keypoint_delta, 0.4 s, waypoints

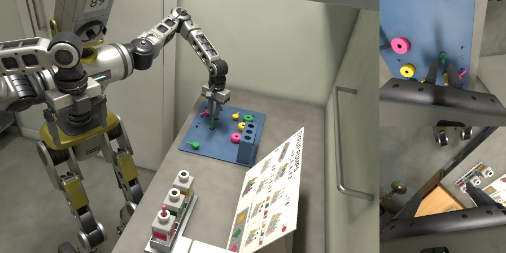R -237 516 650, 0 100 0, 75 0 67, 110. L 144 827 1203, 0 100 0, -79 0 61, 24. Base. Camera 920, 3 60 80, 100 -5 0

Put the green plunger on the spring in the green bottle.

R500500500 L499541500501500501501500501 B500500500
